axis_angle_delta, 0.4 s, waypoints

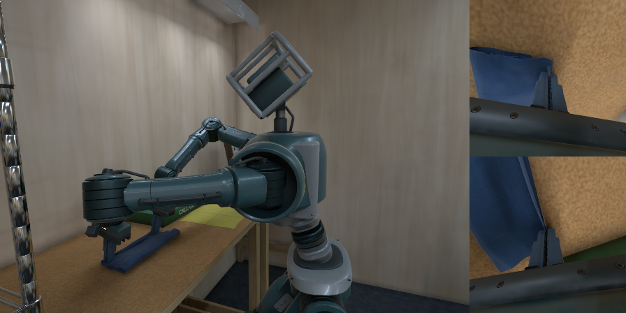R 493 -70 22, 25 0 -97, 95 -17 25, 2. L 530 144 21, 23 -9 -97, 95 -18 24, 2. Base. Camera -30 832 434, 23 -96 -14, -97 -23 -2

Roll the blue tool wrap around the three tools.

right position: 0.1 -0.1 0.1; rotation: 0.91 -0.32 -0.26 0.1; gripper: 2.4
left position: 0.2 0.0 0.0; rotation: 0.00 -0.65 0.76 0.1; gripper: 2.3
base: 0.0 0.0 0.0
